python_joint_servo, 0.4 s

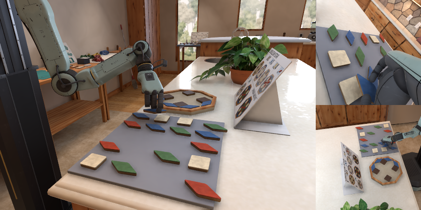R joints -22 4 111 -40 -107 70, 517 43 970, 0 -1 -100, 46 -89 1, 19, tips 22 30 129, 23 81 131, 8 54 76, -13 51 68. Torso joints 772. Base. Camera 692 -722 1297, -20 91 -36, 98 20 -3
arm.servo_j([-0.382, 0.076, 1.945, -0.691, -1.875, 1.213])
arm.gripper.move(0.019)
arm.move_thumb(0.022, 0.030, 0.129)
arm.move_index(0.023, 0.081, 0.131)
arm.move_middle(0.008, 0.054, 0.076)
arm.move_ring(-0.013, 0.051, 0.068)
torso.move(0.772)
base.move(0.000, 0.000, 0.000)

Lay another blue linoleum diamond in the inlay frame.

arm.servo_j([-0.581, 0.104, 1.911, -0.661, -1.829, 1.163])
arm.gripper.move(0.004)
arm.move_thumb(0.022, 0.036, 0.127)
arm.move_index(0.024, 0.075, 0.129)
arm.move_middle(0.008, 0.053, 0.076)
